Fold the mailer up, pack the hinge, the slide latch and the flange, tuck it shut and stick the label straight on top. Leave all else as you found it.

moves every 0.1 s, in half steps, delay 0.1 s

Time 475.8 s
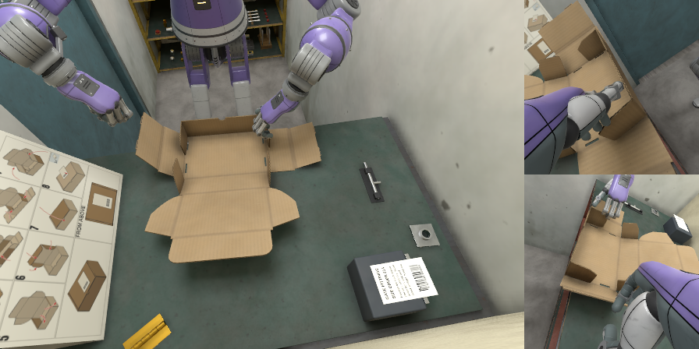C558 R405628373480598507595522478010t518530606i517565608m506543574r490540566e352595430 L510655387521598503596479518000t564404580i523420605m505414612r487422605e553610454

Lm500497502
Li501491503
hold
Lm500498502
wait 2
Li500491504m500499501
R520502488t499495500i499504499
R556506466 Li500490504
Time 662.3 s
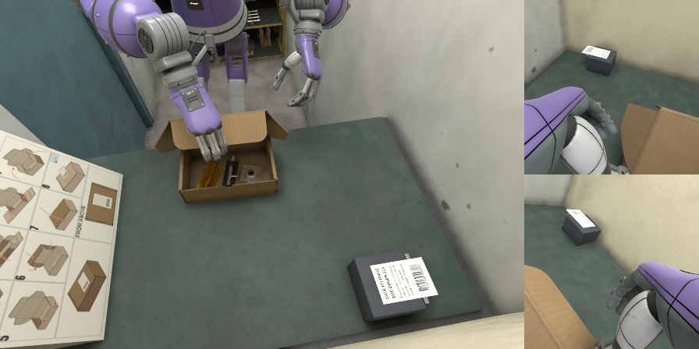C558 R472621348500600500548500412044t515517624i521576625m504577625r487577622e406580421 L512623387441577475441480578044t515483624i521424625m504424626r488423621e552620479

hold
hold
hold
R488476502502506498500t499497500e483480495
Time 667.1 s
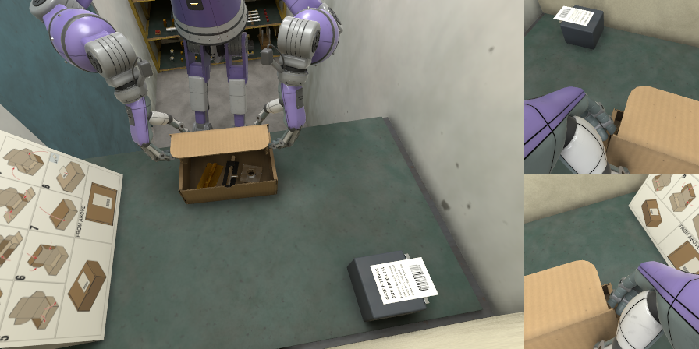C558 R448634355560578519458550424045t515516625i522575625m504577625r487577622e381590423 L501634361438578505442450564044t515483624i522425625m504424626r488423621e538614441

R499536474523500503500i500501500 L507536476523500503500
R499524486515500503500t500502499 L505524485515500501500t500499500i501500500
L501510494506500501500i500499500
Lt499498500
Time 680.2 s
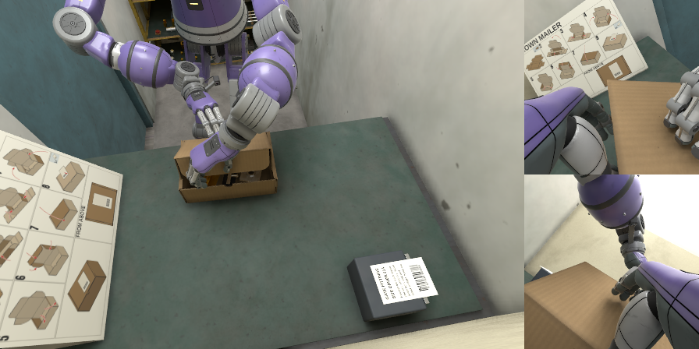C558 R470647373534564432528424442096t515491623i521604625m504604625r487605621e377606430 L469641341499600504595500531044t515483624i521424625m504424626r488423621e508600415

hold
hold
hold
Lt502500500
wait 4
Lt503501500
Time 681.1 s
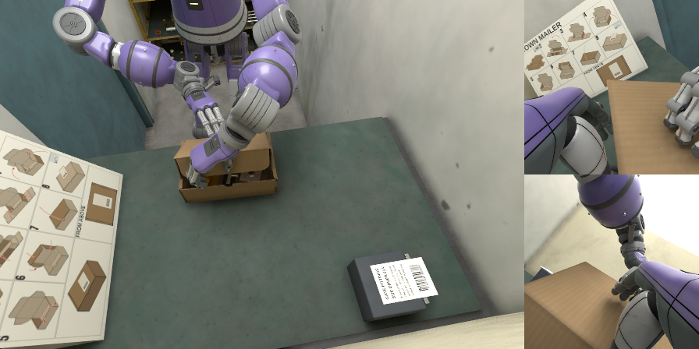C558 R470647373534565432528424442096t515491623i521604625m504604625r487605621e377606430 L469641341499600504595500531043t515483624i521424625m504424626r488423621e508600415

hold
hold
hold
hold
hold
hold
hold
Lt503501501
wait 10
Lt504501500
hold
hold
hold
hold
R500500498500500502500 L500504500
R502502498507500505500 L500510500
R505504495516500507500e506476489 L500518500t503502500
R505506493520500510500 L500524498502500500500
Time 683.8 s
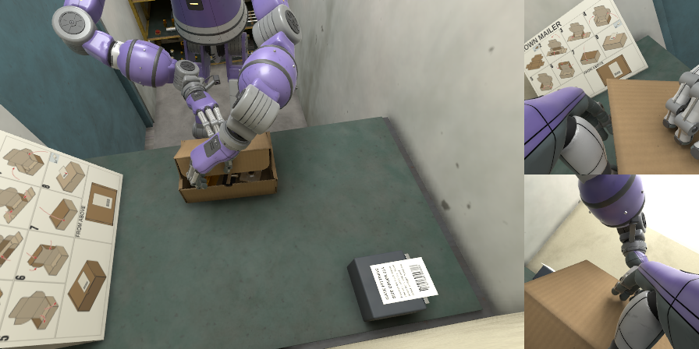C558 R470648373532569435530428438096t515492624i521604625m504604625r487605621e378604429 L469642341499600504595500531043t515483624i521424625m504424626r488423621e508600415

R504504491521500512500 L500524498
R505506493518500511500 L499520496
R505506493516500507500 L501516496
R505508493516500507500 L501512494t504501500
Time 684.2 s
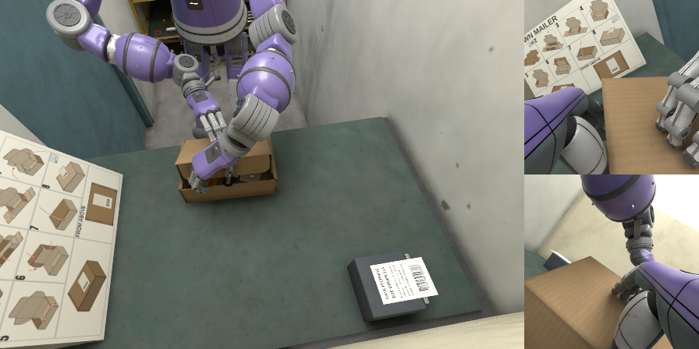C558 R471648372527578444534438430096t515493624i521604625m504605625r487605621e379599427 L469647340499600505595500531044t514483624i521424625m504424626r488423621e505600414

R505510493516498507500 L500512492
R505512493518498509500m501500501 L502508489t505501500
R504514491518500511500t500501500 L503502487
R505512493514500507500 L503486483t506501500
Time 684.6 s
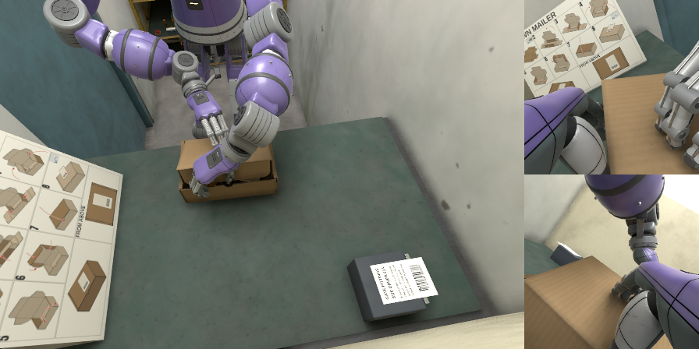C558 R471649371524584452537446424096t515493624i521604625m503605624r487605621e381595425 L470649339499600506595500530043t514483624i521424625m504424626r488423621e502597412

R503510495509498504500m502499502 L501470484
R503510495511498506500 L501462484500498500500
R503512493516498509500t501501500e516472489 L507460486
R505514493518500511500 L534452497498498500500
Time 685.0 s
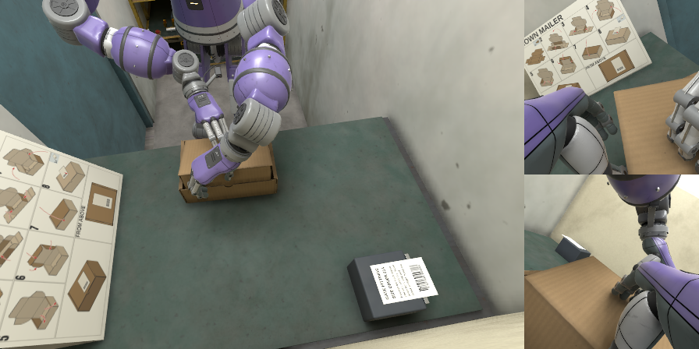C558 R471650370521588458539453421096t515493624i521604625m504606626r487605621e383592424 L470642336498600506595500531045t519484624i521424625m504424626r488423621e499590410

R505512493520500510500 L566450513498496500500t497499500
R505512493520500510500 L588458531500486500500t496499500
R505510493518498509500m500498500 L589470545500478498500e611548555
R503512493518498509500 L589484555500472498500
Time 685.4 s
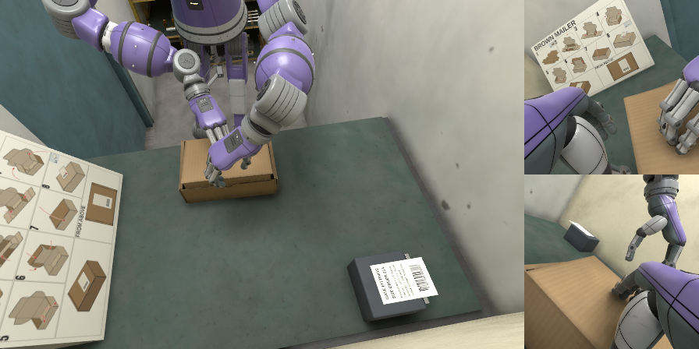C558 R472652369515594469541466416096t516493623i521604625m505605626r487605621e386587422 L485633341499600504592499539044t516483624i521424625m504424626r488423621e518598417

R503512495516500509500 L585490556498470500500
R504510497511500506500t499501500 L585494556498468500500
L587492558498466498500
L587492558500466498500
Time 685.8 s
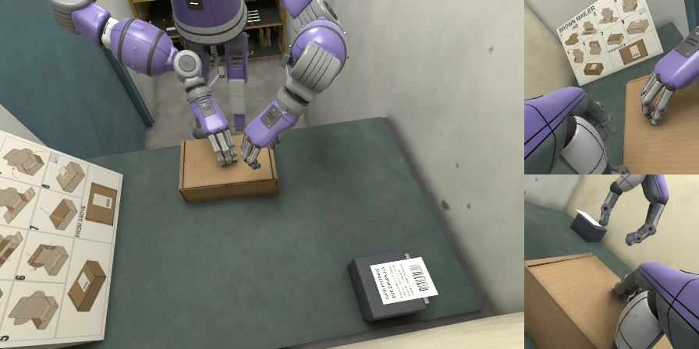C558 R472653369512596476543473413096t516493623i521604625m504604625r487605621e389584421 L503631353499600502581500559044t516483624i521424625m504424626r488423621e538604432

Rm500499500 L587494558500468498500
L587494556498468500500
L580494553498470500500
L552496536500480500500
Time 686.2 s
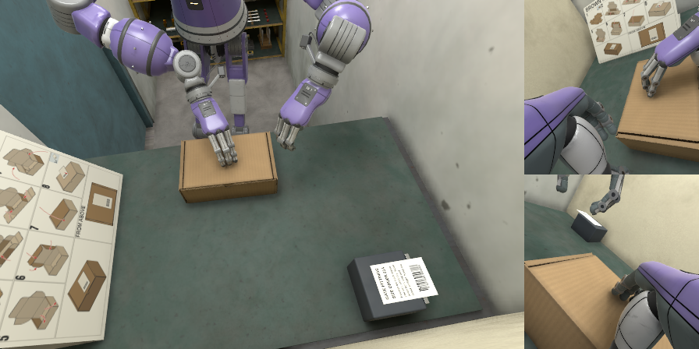C558 R472654369512596476543473414096t515493623i521604625m504604625r487605621e389584421 L521630364499600500565501576044t516483624i521424625m504424626r488423621e553603449

L519500512
hold
R500502498
L500500500
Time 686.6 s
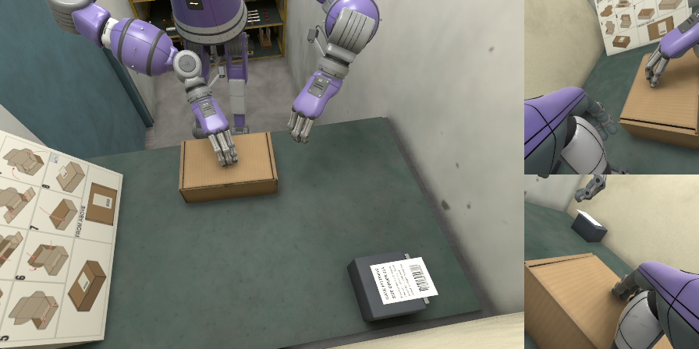C558 R472654369512596476543473414096t515493623i521604625m504604625r487605621e389584421 L523630365500600500563500578044t516483624i521424625m504424626r488423621e555602452

hold
Rt500502501
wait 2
Rt500501500m500500501
R500506498
R500510498
hold
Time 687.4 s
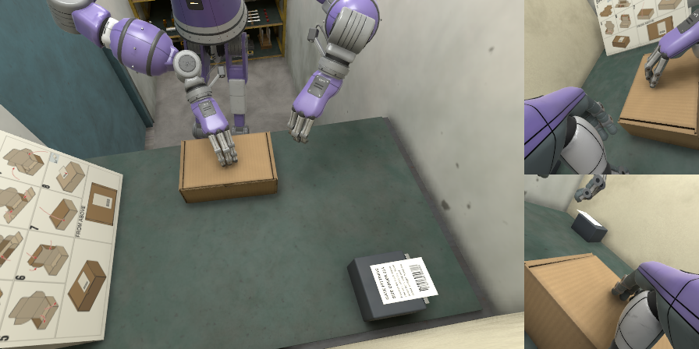C558 R472654369512596476543473414096t515493623i521604625m504604626r487605621e389585421 L523630366500600500563500578044t516483624i521424625m504424626r488423621e555602452

R500508500
Rt500501500
Rm501499500
R500506498
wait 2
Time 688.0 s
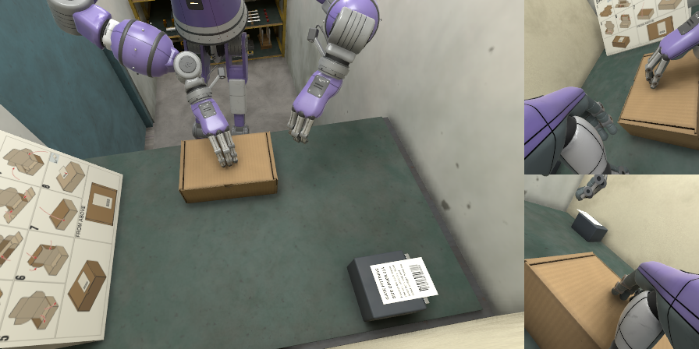C558 R472654369512596476543473414096t516493623i521604625m504605625r487605621e389585421 L523630366500600500563500578044t516483624i521424625m504424626r488423621e555602452

Rt500501500
Rm500498501
R498486500
R495454505t500501501
R491420504t500499501m500499500e480440494
R487404498t500497500m500501499e479426496
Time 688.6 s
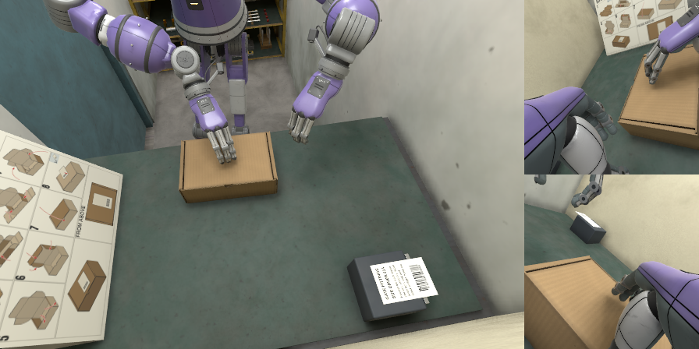C558 R471646370512596476543474413095t516493624i521604625m504603626r487605621e386579421 L523630365499600500563500578044t516483624i521424625m504424626r488423621e555602452

R488414492t499497500e483436497
R494452493t500497500
R497486496
hold
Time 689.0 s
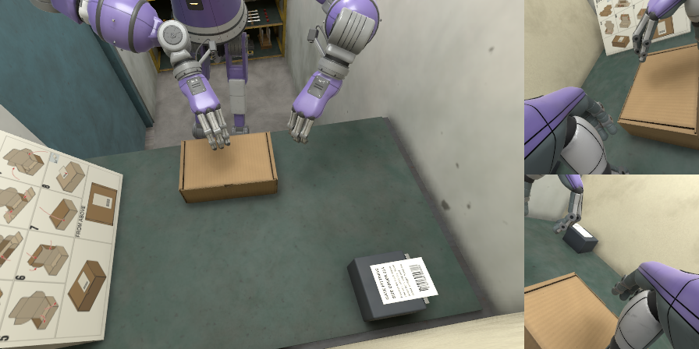C558 R470635369512597477543474413096t515490624i521604625m504604625r487605621e384571420 L523630366500600500563500578044t516483624i521424625m504424626r488423621e555602452

R500500500
R487498505
R457490517500504500500
R426482527500506500500e432480516
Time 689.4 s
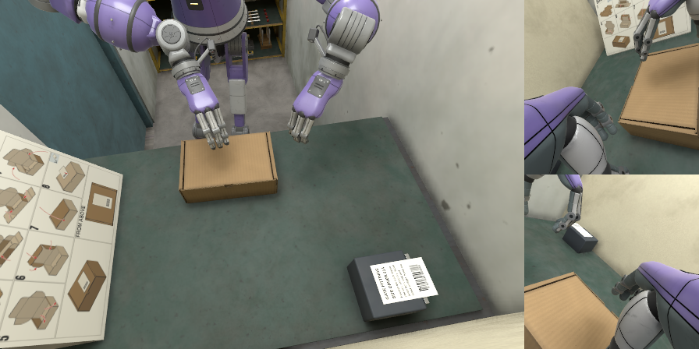C558 R466634370511597477542474413096t516489623i521604625m504604625r487605621e380570421 L523630365499600500563500578044t516483624i521424625m504424626r488423621e555602452

R413484532502506502500e421476522
R411488533502506502500e420480527
R413494532502506502500e420488531
R413494532502506502500e421488534
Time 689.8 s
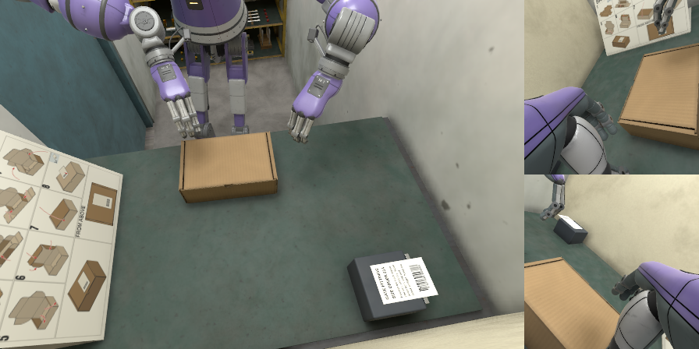C558 R448631377510597477538475411096t516489623i521604625m504604625r487605621e364567427 L523630366499600500563500578044t516483624i521424625m504424626r488423621e554602452

R411492533502506502500e421486541
R424494528e434490538
R456494515
R487500505
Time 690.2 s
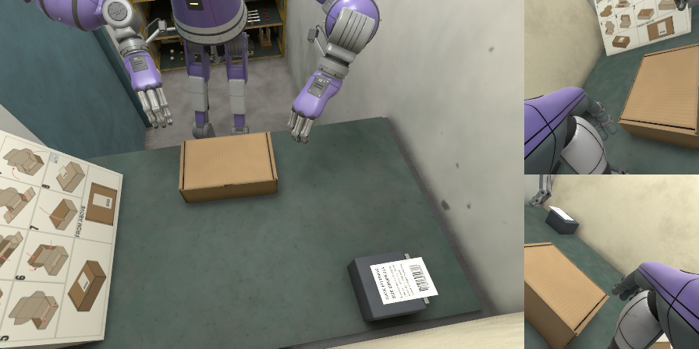C558 R434630382509597477536475410096t516489623i521604625m504604625r487605621e351565434 L523630366500600500563500578044t516483624i521424625m504424626r488423621e555602452

hold
hold
R500498500500502500500 L500498500
R500496500 L500496500
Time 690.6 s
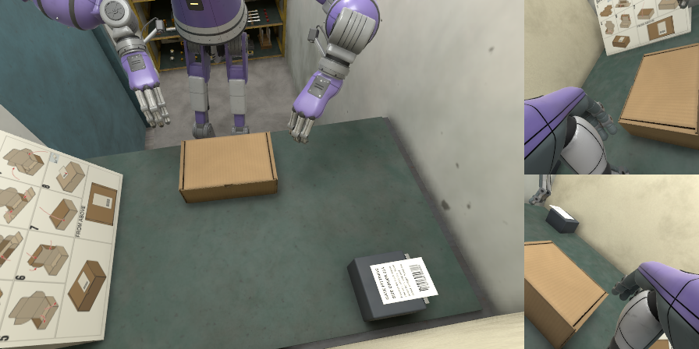C558 R434630382509597477536476410096t516489623i521604625m504604625r487605621e351565434 L523630365500600500563500578044t516483624i521424625m504424626r488423621e555602451

Re497506495 L500496500e505508497
Re492514491 Le509516494
Re489522488 L498502500500500500500e511526492
Re490518490 Le510524490
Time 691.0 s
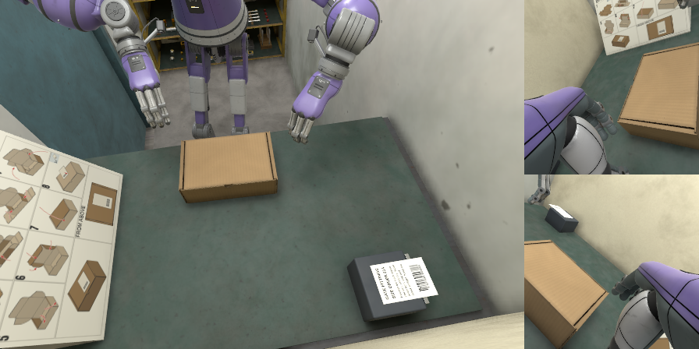C558 R434630382509597477535476410096t516489623i521604625m504604625r487605621e350567432 L523630365500600500563500578044t516483624i521424625m504424626r488423621e556605450

Re492520491 Le508526488
R500498500e493520493 L500498500e507528486
Re493520493 L502500500e505528487
R500500500e495518495 Le504524489
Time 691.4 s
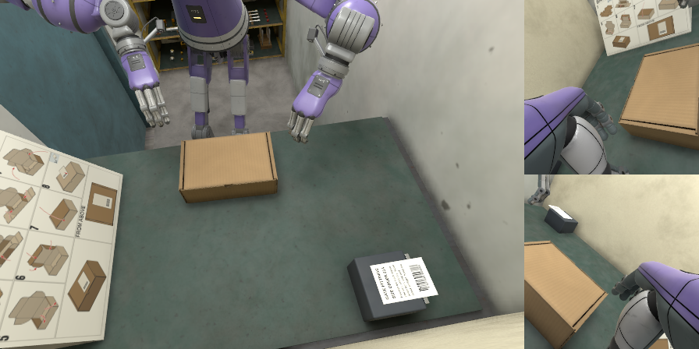C558 R434630383509597477535476410096t516489623i521604625m504604625r487605621e348572431 L523630366500600500563500578044t516483624i521424625m504424626r488423621e557611448

R500498500e497514496 L500500500e502518491
R500504500e498512498 Le500514492
hold
hold
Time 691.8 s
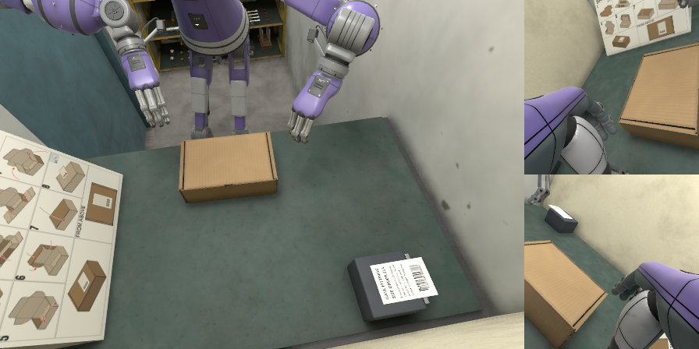C558 R434630382509597477535475410096t516489623i521604625m504604625r487605621e348574430 L523630365500600500563500578044t516483624i521424625m504424626r488423621e558614446

R500500500
hold
hold
hold
B500502498
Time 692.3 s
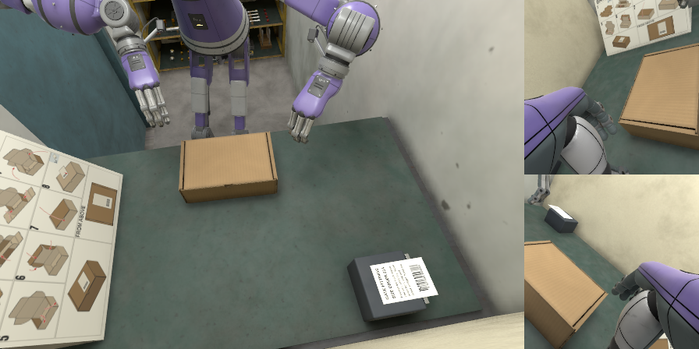C558 R434630382509597477535476410096t516489623i521604625m504604625r487605621e348574430 L523630365500600500563500578044t516483624i521424625m504424626r488423621e558614446

B500506494
B501511489
B502517483
B502522478
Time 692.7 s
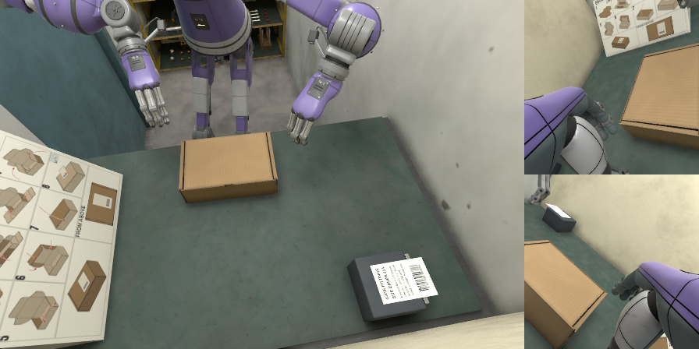C558 R434630382508597477533475409096t516489623i521604625m504604625r487605621e349574432 L523630363500600500565500576044t516483624i521424625m504424626r488423621e560614442

B503526474
B503531470
B504534467
B504536465
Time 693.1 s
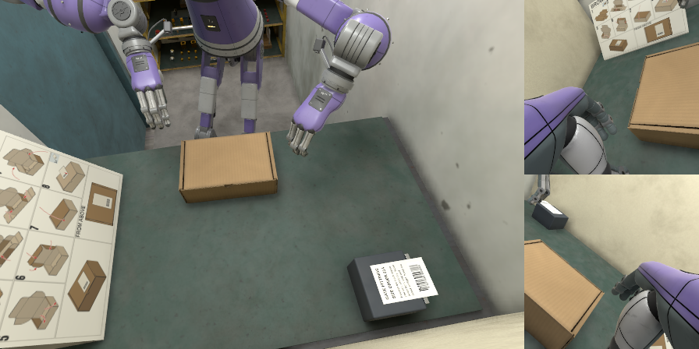C558 R436630380506597476525475406096t516489623i521604625m504604625r487605621e356574438 L523630354500600500571500570044t516483624i521424625m504424626r488423621e567614430

B504537464
B504539462
B504539461
B505539461
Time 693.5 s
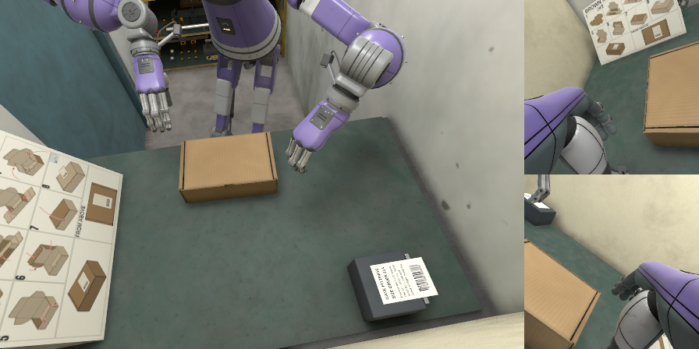C558 R439630378504597476515475404096t516489623i521604625m504604625r487605621e365574443 L522630342500600500578500563044t516483624i521424625m504424626r488423621e574614414

B505538462
B504535465
B503532468
B503529471
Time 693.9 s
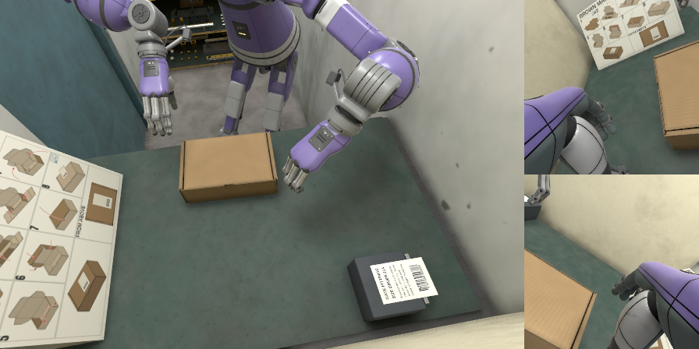C558 R441630375501597476505476403096t516489623i521604625m504604625r487605621e374574448 L520630331500600500584500554044t516483624i521424625m504424626r488423621e578614397

B503525476
B502520480
B501516484
B501511489
